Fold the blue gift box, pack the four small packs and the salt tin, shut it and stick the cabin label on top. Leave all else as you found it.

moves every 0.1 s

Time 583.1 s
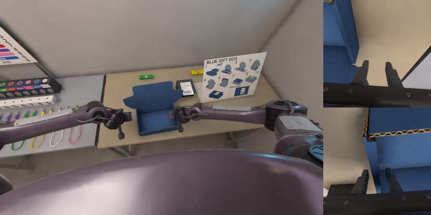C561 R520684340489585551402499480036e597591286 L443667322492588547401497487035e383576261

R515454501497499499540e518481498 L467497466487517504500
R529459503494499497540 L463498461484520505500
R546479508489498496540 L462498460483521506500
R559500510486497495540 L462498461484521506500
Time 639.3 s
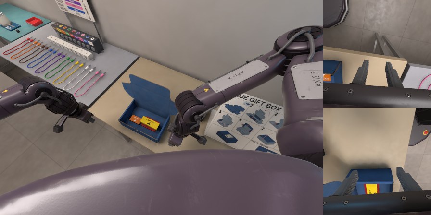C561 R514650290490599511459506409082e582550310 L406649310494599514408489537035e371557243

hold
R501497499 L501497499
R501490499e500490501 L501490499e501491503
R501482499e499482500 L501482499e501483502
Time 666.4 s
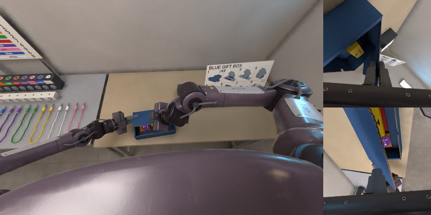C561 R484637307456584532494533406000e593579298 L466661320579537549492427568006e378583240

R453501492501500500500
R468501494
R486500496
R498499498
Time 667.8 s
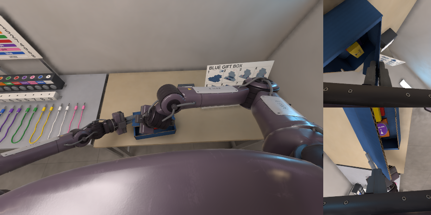C561 R473639304455584531498533406000e577583304 L466661320579537550491427568006e378583240

R505511489500495500500
R505514484
R504520484
R503525487 L500499501
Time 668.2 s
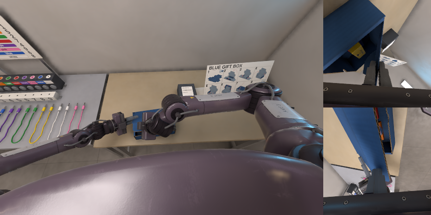C561 R474645300453583530500534406000e581586301 L466662320578538549493427568007e378583240

R503528492 L501498502501500499500
R503529497 L502497501502500498500
R502528501e502502498 L502497500503499498500
R502527503e499501500 L502498498504500499500
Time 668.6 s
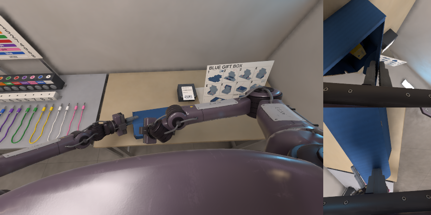C561 R474656299453583530500534406000e583588299 L466663320578537551493425565007e378583240

R501525505 L502500497506500499500
R501524505 L502501496507500499500
R502520504 L502500496507500499500
R502516503 L503500496506500499500
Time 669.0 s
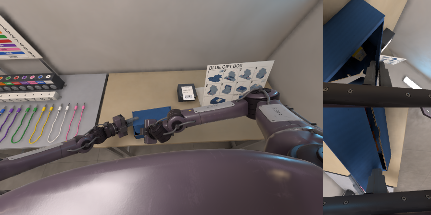C561 R474665301453583529501534406000e582589298 L466665319577532555494417556007e379586239

R502510503
L502500496
hold
hold
R501503503500500500500 L502499497
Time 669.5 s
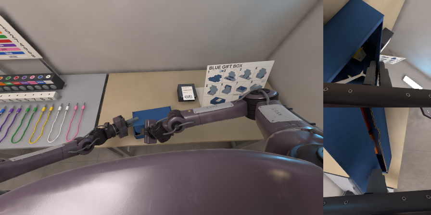C561 R474666301453583529501533406000e582590298 L466665318577531556494416554006e380586239

R501505505500499500500 L502499497500501499500
R501509503 L502502495504501500500
R502511500 L503506493508501501500
R502511497 L503508493510501502500
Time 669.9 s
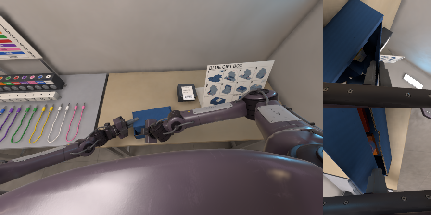C561 R474669301453584528502533406000e582590298 L466666318577527558495413548006e381588238

R502508497 L502509493510501502500
R501505497 L502509493508501502500
R502500498 L501509493507501502500
R507484498
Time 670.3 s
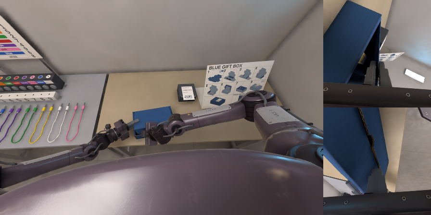C561 R474672300453584528502533406000e582591297 L467668317576521561497407535006e383592238

R513470499501500500500e514486503
R516469506499499497500e510484505 L501504495
R517477513497498493500 L501504496499500501514
R516489522496498488500
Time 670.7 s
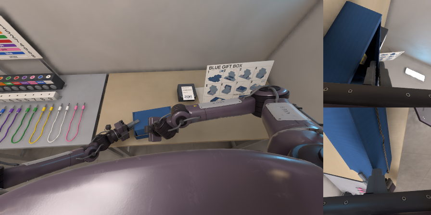C561 R479662301455585527504532405000e586586299 L467669317577520561497406534006e383593238

R515498528495498486500
R512506523495498488500
R509510513497499492500
R506507505499500495500
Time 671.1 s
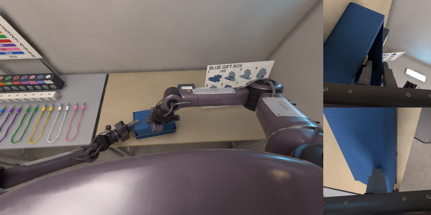C561 R485662311471594519512524404000e580583302 L467670316576521561498406535021e384593238

L499498497
L489496490
R502501500500500500500 L478492481
L469486474
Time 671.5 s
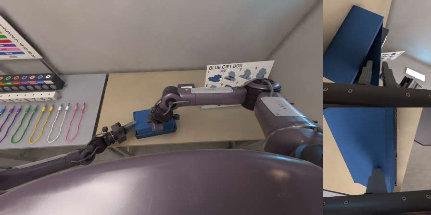C561 R486663312473594519513523404000e579583303 L461668312576521561498406535020e381589235

R501502499 L466481472
R501508497 L471475475
R502515495 L479474481
R502517495 L489484490
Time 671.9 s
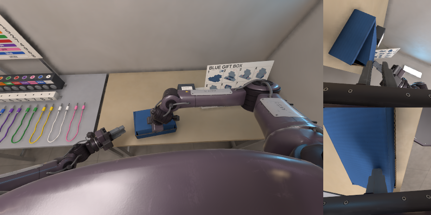C561 R486666311473594519513523404000e579585303 L449658302576522561498407535020e374576227

R502516495 L497494497
R502515496
R502513497
R502511498e498501500
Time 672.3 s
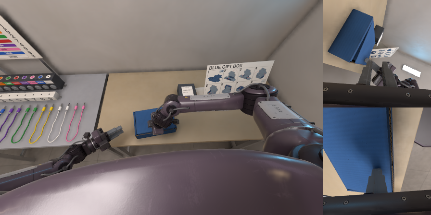C561 R486673310473594519513523404000e580587301 L448657301576521561498406535020e373574225

R502509498
R501506499
R501504499
hold
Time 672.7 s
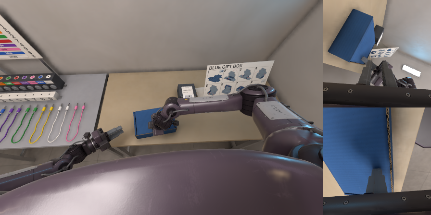C561 R486676310473594519513523404000e579588301 L448657301576521561498406535020e373574226

hold
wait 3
L501499498
hold
hold
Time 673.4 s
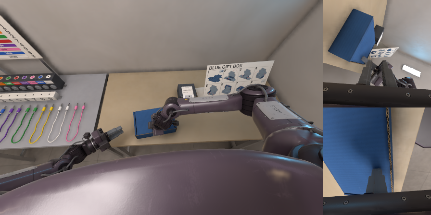C561 R486676310473594519513523404000e579588301 L448657301576521561498406535020e373574225

hold
R509486504502499501536
R519474511505497502500
R530477521512494506500
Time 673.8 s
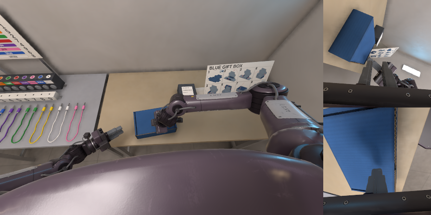C561 R490671312471593522514527405000e585585300 L448657301576521561498406535020e373574225

R540488528519491510500
R548493533523490511500e560476466
R552494535524490511500e550478464
R553497537525491510500e538485465
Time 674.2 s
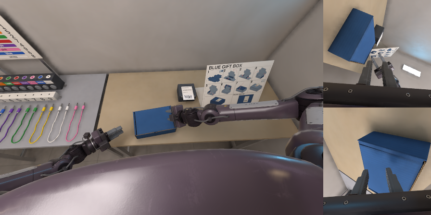C561 R509667326453577543521557420036e608575287 L447657301576521561498406535020e372574226

R553501538526492509500e525493471
R553506537527493508500e512504480
R554510536528494508500e502513489
R552512533527495507500
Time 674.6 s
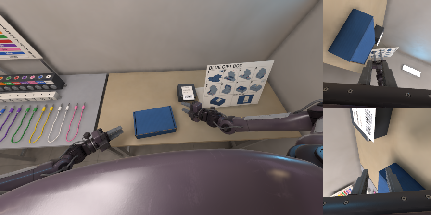C561 R532669343440550563519585451036e615575278 L447657301576521561498406535020e373574226

R548511530526496506500 L501499499
R542510526523496505500e481540494
R534509520519497504500
R522506511512499503500
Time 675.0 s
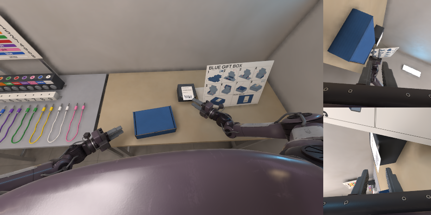C561 R551674356432520571513598485036e608590276 L447657301576521561498406535020e372574225

R508502503
R501500500501500500500
R500500499
hold
hold
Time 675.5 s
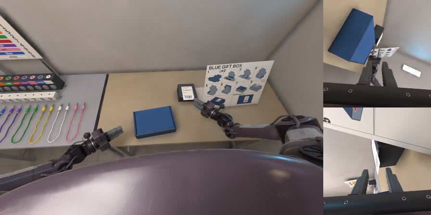C561 R552675356432518571513598487036e606594275 L447657301576521561498406535020e372574226

hold
hold
R499499499
hold
R499499499
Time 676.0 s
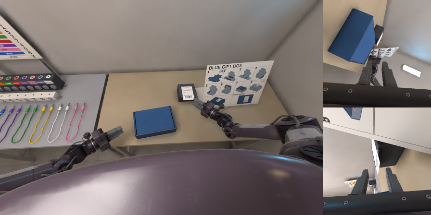C561 R552675356432518571513598487036e606594275 L447657301576521561498406535020e373574226

hold
hold
R492501505500501501500
R485503512501501501500
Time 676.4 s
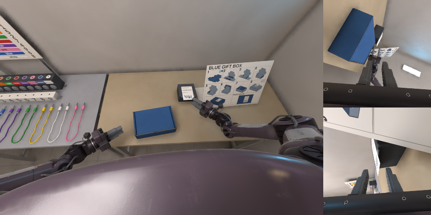C561 R551675357432518572512598487036e604594276 L447657301576521561498406535020e372574226

R484504514
R488503511
R493501505
R499499501
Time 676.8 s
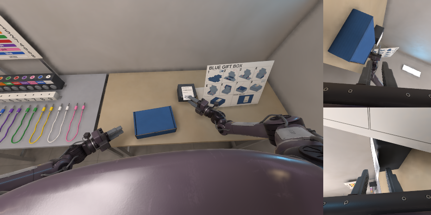C561 R545676362433517572512599488036e600598277 L447657301576521561498406535020e373574225

hold
R501499499500500500464
hold
hold
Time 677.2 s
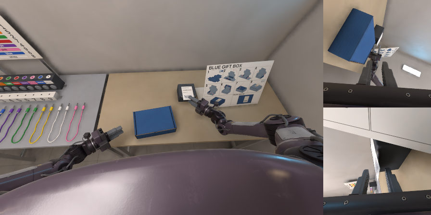C561 R545676362433517572512599488027e600598278 L447657301576521561498406535020e372574226

hold
hold
hold
R500500497
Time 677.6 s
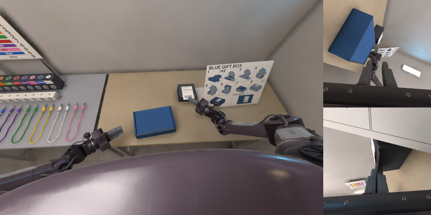C561 R545676362432516572511599488001e600598278 L447657301576521561498406535020e372574226

R500499491
R501497483
R502494477
R502490476
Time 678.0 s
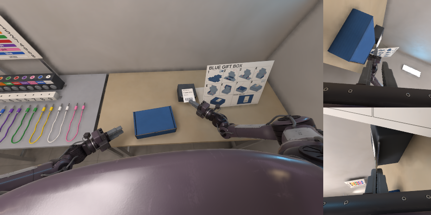C561 R546674355433517572512599487000e604595276 L447657301576521561498406535020e373574225

R501488477
R501487479
R501486480500500500500
R501487482e510487498
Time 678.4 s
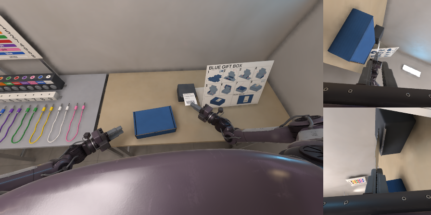C561 R546669346433517572512598487000e611589273 L447657301576521561498406535020e372574226

R501492489
hold
hold
hold
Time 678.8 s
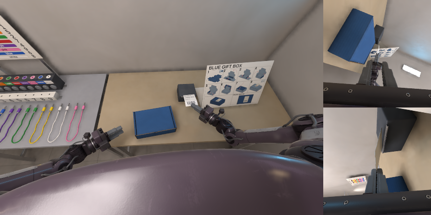C561 R546668345433517572512599487000e612587273 L447657301576521561498406535020e373574226

R483496488501499501500 L514502512490493503480
R465491477501497501500 L528505524479486506500
R453489471501496501500 L534505528473482507500
R448490468501496502500 L535506529471481508500e506512525
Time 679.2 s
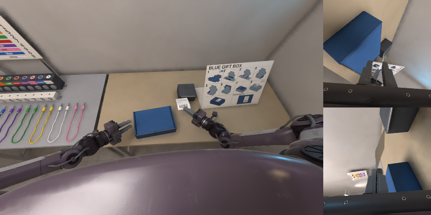C561 R530664335430515569511599489000e612587273 L459660311560547564494422562019e373576229

R444495465501495502500 L536506528470481509500
R445500466502495501500e481519507 L535506528470481509500
R448505468502495501500e476523507 L533505526472482509500
R452509470501496502500 L531504524474482509500e539517570
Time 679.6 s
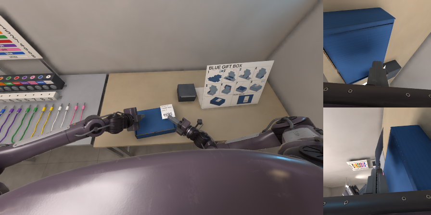C561 R507665321425512564509599492000e604595275 L475662324537578550480453586000e382586248

R460510474501497502500 L530503523474482509500e552506580
R468507479501497501500 L530502523473482509500e566499579
R479504486 L530502521474483508500e573495566
R491502492500499500500 L528502517476484507500e574494551
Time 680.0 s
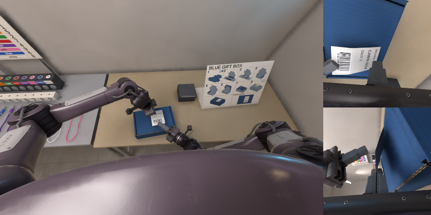C561 R494668313422511562508599493000e595603274 L488663334517596524461484591000e407587279

R499500497 L521500510482488506500
L509499502491495503500
hold
hold
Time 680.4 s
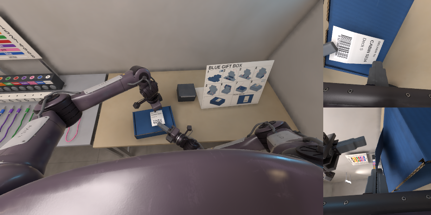C561 R494668312422510562508599493000e595603274 L491663336511598513454494589000e421585288

hold
hold
hold
R501500500 L500500499
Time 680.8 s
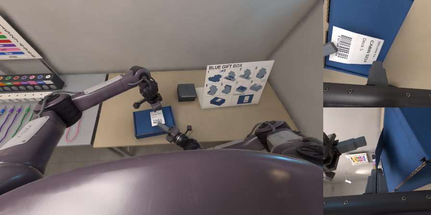C561 R494668313422510562508599493000e595603274 L492663336512598513454494589000e422585288

hold
hold
R499500499
hold
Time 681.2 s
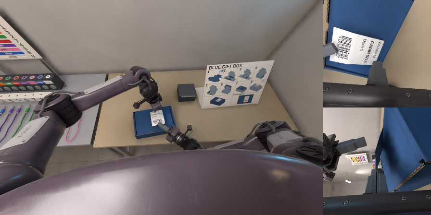C561 R495668313422510562508599493000e595603274 L492663336512598513454494589000e422585288

L499501499
R499504498 L499512499
R499508498 L499523499
R499509499 L499526499
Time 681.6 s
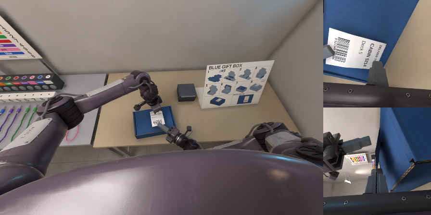C561 R494670313422510562508599493000e594605274 L491669336511598513454494589000e422587287

R499508499501500500500 L499523499
L500513499
L500504499
R500499499 L500503499
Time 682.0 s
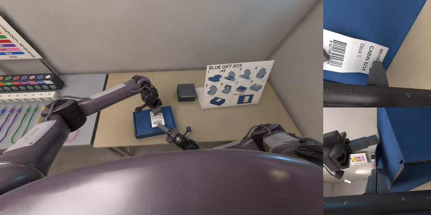C561 R494672313422510562508600494000e593606273 L492675336512598513454494589000e424589286

R500500499500500500512 L499506498
L499506498
hold
hold
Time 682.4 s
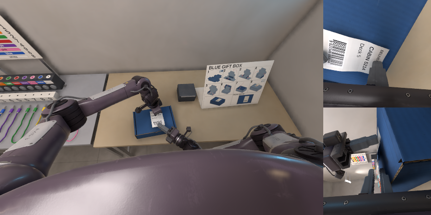C561 R494672313422510562507600494012e593606273 L492676337512598513454493589000e424590286

R500500500500500499500
hold
R502500498
R511497491
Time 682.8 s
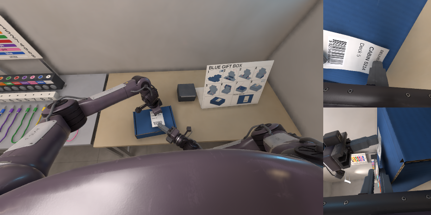C561 R495672313422510562508599494012e593606274 L492676337512598513454493589000e424589287

R522495482 L499504498
R525490480 L500499496
R521488482 L501493491
R511491489 L503491481
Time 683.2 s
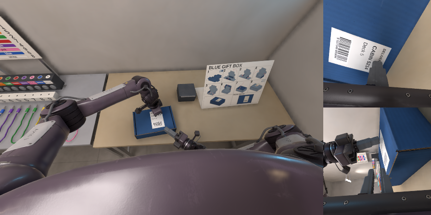C561 R505668305422511562508599493012e601601270 L492674334511598513454493589000e423589285

R502496495 L503494474
L502502480
L501507490
L500509496
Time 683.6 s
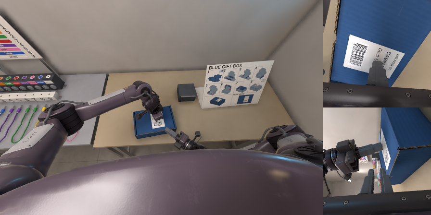C561 R505668304422510562508599494012e602601270 L493675328512598513454493589000e421592284

L500508499
hold
L500504499
L500499496
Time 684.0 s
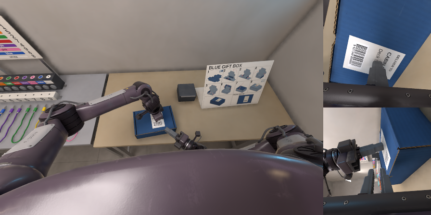C561 R505668305422510562508599494012e602601270 L493676328511598513454493589000e421592284

L501493492
L503491482
L504494474
L502502479
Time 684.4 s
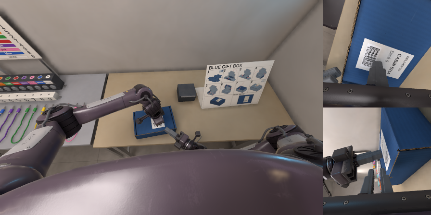C561 R505668304422510562508599494012e602601270 L495674319512598513455494589000e419593282

L501507489
L500508497
L500508499
hold
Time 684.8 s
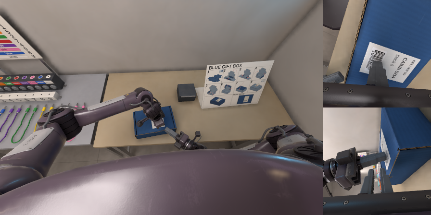C561 R505668305422510562508599494012e602601270 L495676318511598513454493589000e419594281

L499505499
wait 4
R499500499
hold
R499499499
hold
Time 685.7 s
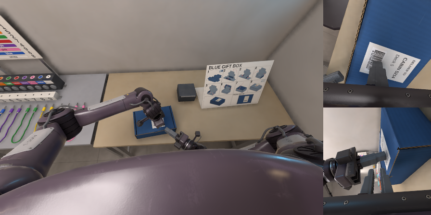C561 R505668305422510562508599494012e601601270 L495676319511598513454493589000e419594281

hold
R511494502 L498491499e497494503
R524487504500500500538 L494478497500500500540
R535481506 L480470492501500500540
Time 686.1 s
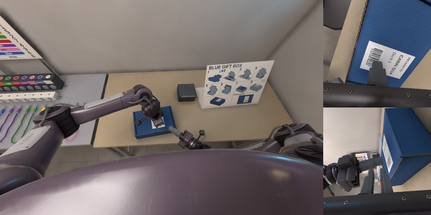C561 R512664305422511562508599493012e605597269 L493670317511598513455493589000e418592281

R541478506e526468499 L465471484501500500540e462479494
R543476506 L455475480501500499540e454470491
R542477507 L450480480501500499538e452470484
R536481506 L449484480501500500500e454477475
